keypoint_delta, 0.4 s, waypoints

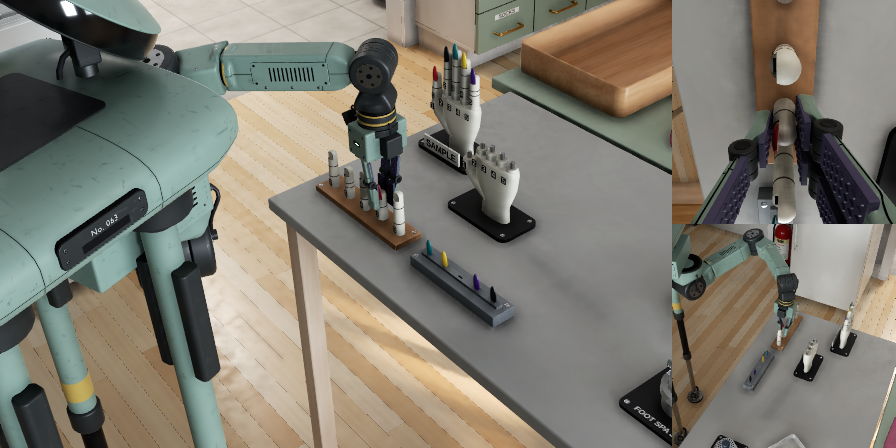R 6 971 1411, 0 100 0, 82 0 57, 17. Base. Camera 1034, -4 59 81, 100 7 0

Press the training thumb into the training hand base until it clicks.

R585381531508501505494501495 B500500500
